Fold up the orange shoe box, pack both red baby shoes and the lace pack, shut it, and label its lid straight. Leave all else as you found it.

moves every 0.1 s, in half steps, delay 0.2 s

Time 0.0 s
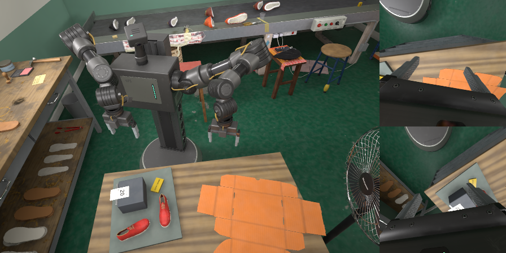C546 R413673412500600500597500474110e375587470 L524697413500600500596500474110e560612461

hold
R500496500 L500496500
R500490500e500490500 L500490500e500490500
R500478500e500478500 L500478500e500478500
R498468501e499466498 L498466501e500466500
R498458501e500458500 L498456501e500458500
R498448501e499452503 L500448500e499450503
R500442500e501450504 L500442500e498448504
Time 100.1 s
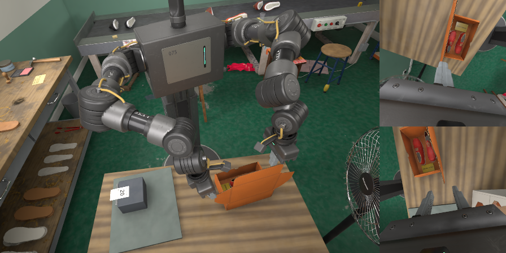C546 R505672341526596509526502404044e432589361 L558657354500600500474500597000e568573416

L496512512
L492508527
L491510533
L491512533
L491514530
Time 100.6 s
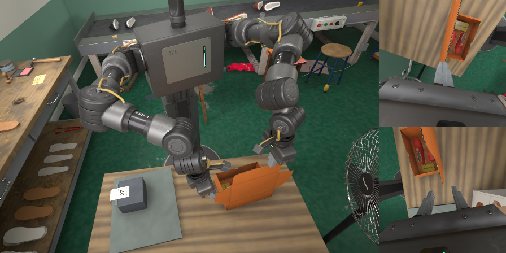C546 R505672341526596509526502404044e432589361 L557660357500600500474500597000e571575416

L491518530
L493524529
L492532527
L493540526
L493546526500500500500
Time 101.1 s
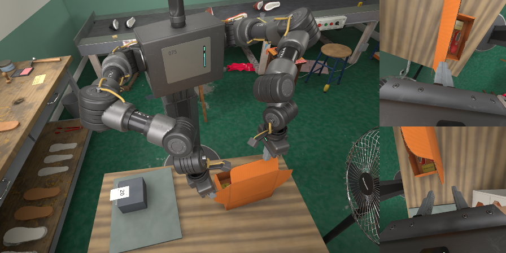C546 R505672341526596509526502404044e432589361 L555663364500600500474500597000e578574419

L493554526
L495560521
L498562511
L502560499
L504552488
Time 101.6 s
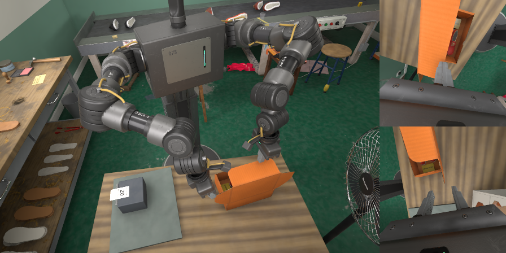C546 R505672341526596509526502404044e432589361 L553675370500600500474500597000e583579419

L505542482
L505530479
L505522479
hold
L500500500
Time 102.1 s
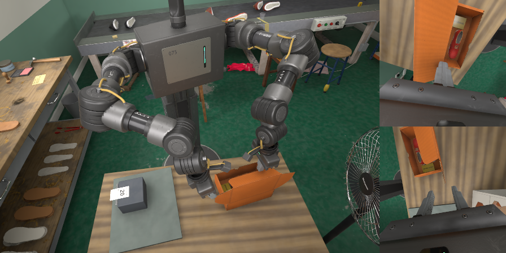C546 R505672341526596509526502404044e432589361 L554685367500600500474500597000e581588416

L495482518
L493464533
L507442536
L529432529500500500540
L559430509499500506540
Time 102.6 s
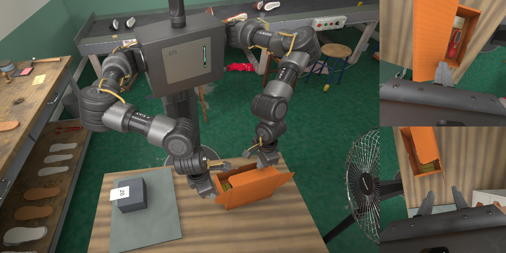C546 R505672341526596510526502404044e432589361 L554680371500600500474500597000e584584418

R501502502 L582438493497500514540
R506514501 L600454481497498521540
R511528502 L609474472497498524540
R516544502501500502500 L604510464496500527540
R517554500 L589546460497500528540
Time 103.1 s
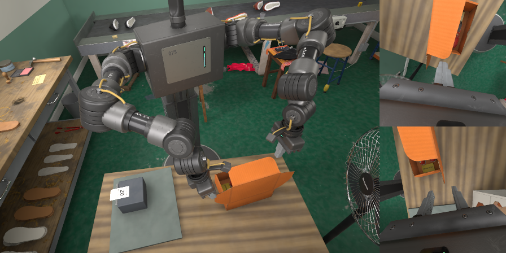C546 R505674341526596510526502404044e433591360 L574667369488599498473499596000e597578428

R517562500 L550588467498500523529
R518560502 L515608476499500513500
R513548501 L488598489499500506500
R509532503 L482568495
R502516503 L487536502
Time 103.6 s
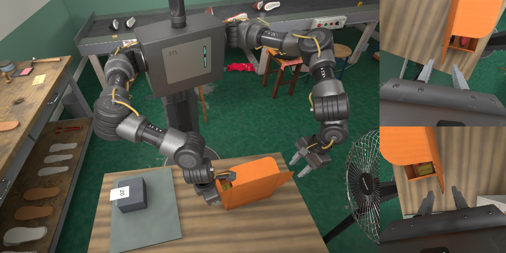C546 R510687342525596510526503404044e438598360 L585683362473596497474496596044e600592426

hold
hold
R500500500502500499497 L499500498500500500497
R500500500502500499496 L499500498500500500496
hold
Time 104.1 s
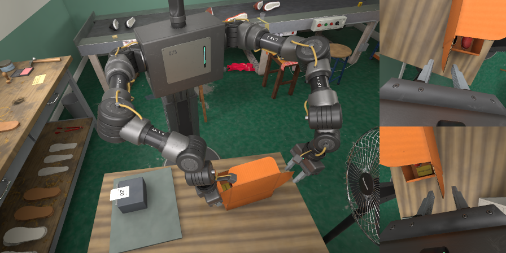C546 R510690342526596510526503404044e439601360 L583690362472596496474496596044e599598425

R500498500500500500497 L500498500500500500497
L501498502
R500498500500500500497 L501500502500500500497
R500500500
R500500500500500500497 L498500501500500500497
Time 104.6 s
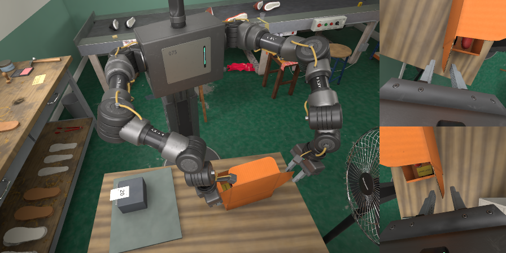C546 R510690342526596511526504404034e439601360 L584690362472596496474496596034e599598425

hold
R500500500500500500497 L500498500500500500497
hold
R500500500500500500497 L500500500500500500497
hold
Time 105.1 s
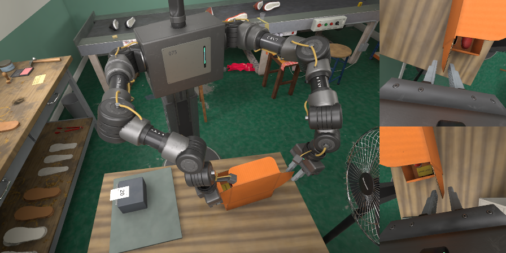C546 R510690342526596511526504404028e439601360 L583690362472596496474496596028e599598425

R500500500500500500497 L500500500500500500497
hold
R499500503500500500497 L500500500500500500497
hold
R500500500500500500497 L498500501500500500497
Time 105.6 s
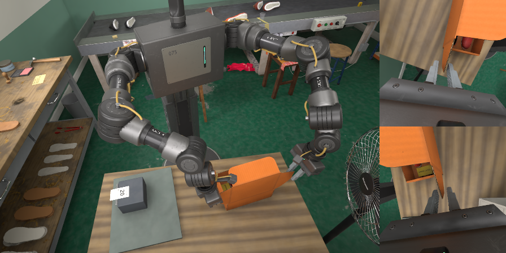C546 R510690342526596511526504404019e439601360 L584690362472596496474496596019e599598425

hold
R500500500500500500497 L500500500500500500497
hold
R500498500500500500497 L500500500500500500497
hold
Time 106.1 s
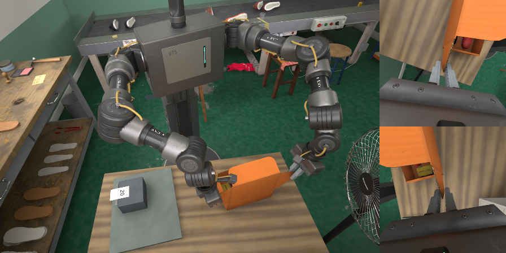C546 R510690342526596511526504404013e439601360 L583690362472596496474496596013e599598424

R500498500500500500497 L498498501500500500497
hold
R498500501500500500497 L500500500500500500497
hold
hold
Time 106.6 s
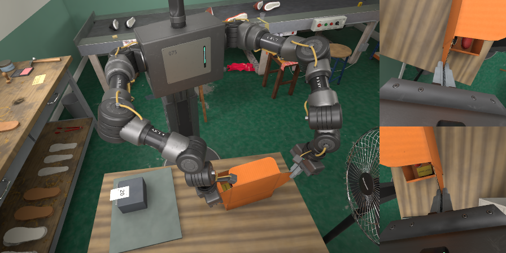C546 R510690342526596511526504404002e440601360 L583690362472596496474496596002e599598425

R500500500500500500508
hold
L501500502500500500508
hold
hold
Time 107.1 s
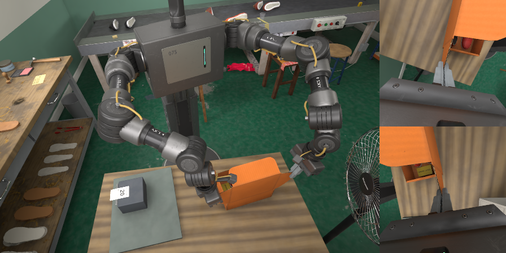C546 R510690342526596511526504404002e439601360 L583690362472596496474496596001e599598424

hold
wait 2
R497500507498514501500 L497500507499484498500
R497500514498532501500 L496500515499468498500
R497500524498548501500e473504496 L491500523499452498500
R498500530498558501500e479502497 L486500526499442498500
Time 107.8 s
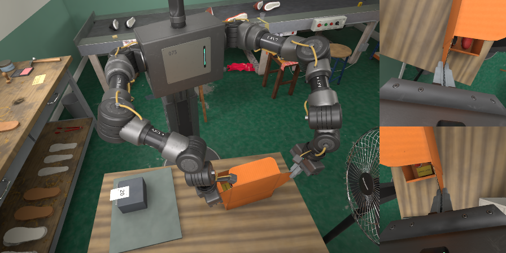C546 R510690343526596509521503402002e437602360 L583690363473596494468497595002e603598427

R502500532498564501500e486504497 L483500526500436500500
R505500533498566501500 L480500523500434500500
R508500530499566503500 L476500521500434500500
R511502531500566500500 L475500520499434498500
R515500529500566500500 L472500516500434500500
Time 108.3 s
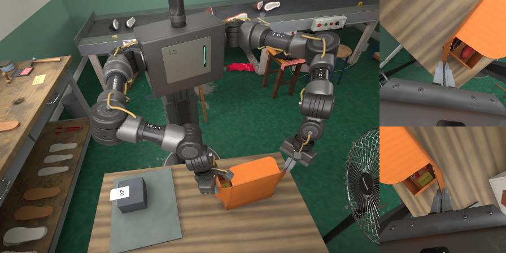C546 R510689349526596495476502403002e434602359 L580690368480597483430498571002e611600435

R518500527498566501500 L471500515498434501500
R521500524498566501500 L469500511500434500500e484502484
R524502522498566501500e567490517 L468500507499434498500e476502475
R525500519500566500500e575476522 L469500504499434498500e466500467
R526500517500564500500e582464529 L468500500500436500500
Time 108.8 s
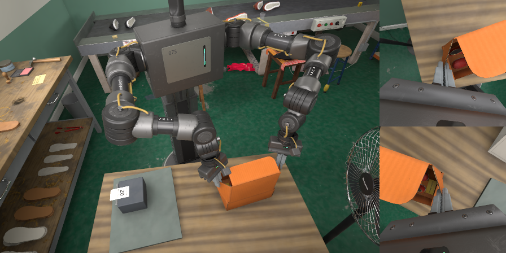C546 R514690356519596481428500431002e444605361 L573690372493596474403500523002e612602436

R522500512498552501500e566476526 L474502498500448500500
R518502509497538499500e554480524 L480502499497462499500
R508506512491522497500e536482517 L487506506491478497500
R500512517481508493500e525490512 L491512516481492496500
R492518524471502493500e528504513 L492520524471500493500
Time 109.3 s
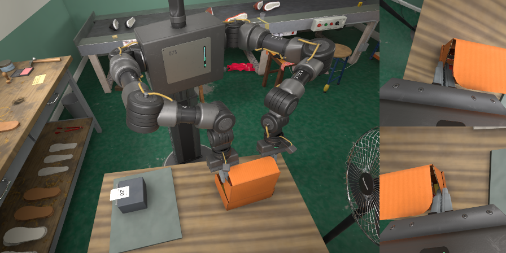C546 R520690359507596473403500474002e462598367 L567690372508596473404500474002e604603428

R493522529464500490500e543506521 L493524529464500490500
R493526529462500490500e561504534 L493528529463500489500
R491528526461498492500e575516544 L495528525463502489500
R490528521462494494500e573534545 L496528522465508487500
R490524517465490495500e565540543 L499526520468510488500
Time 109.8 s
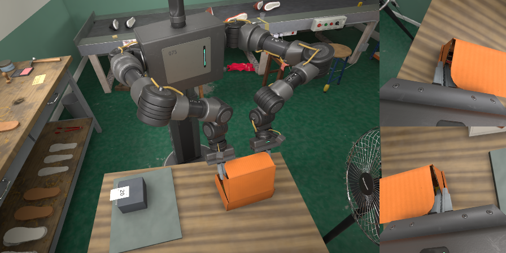C546 R518695365514584448403501475002e473599374 L565695378515584448404500472002e608611431

R495516511476492497500 L500518514480506492500
hold
hold
hold
hold
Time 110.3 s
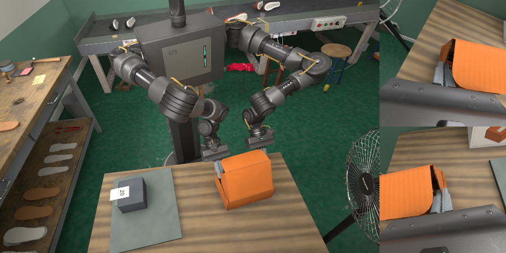C546 R517699368519572433404498471002e482605380 L565699381518572433403501476002e610618434

hold
R500500500500500500490 L503500501500502500524
L506500501
L509502503500504500500
L509500506500508500500
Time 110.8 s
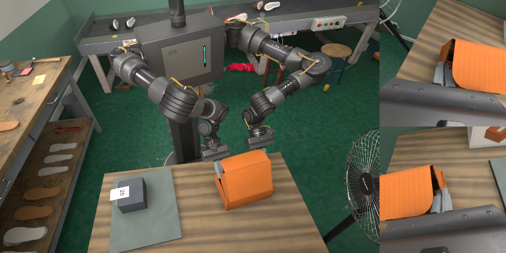C546 R517699368519572433404498470002e482605380 L565699381517572432403502477002e611618435

L505488521500520500500
L498474537500532500500
L500468550501540502500
L505468554502540503534
L517458537511520509500
